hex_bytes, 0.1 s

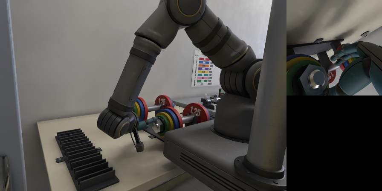R 35 203 573, 82 0 58, -51 47 72, 53, tips 4 9 104, 20 74 105, 5 75 105. Base. Camera 301, 1 18 98, 100 -4 0

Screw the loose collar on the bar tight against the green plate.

8327A880980080080037880F7ED801800800800800800800800800800
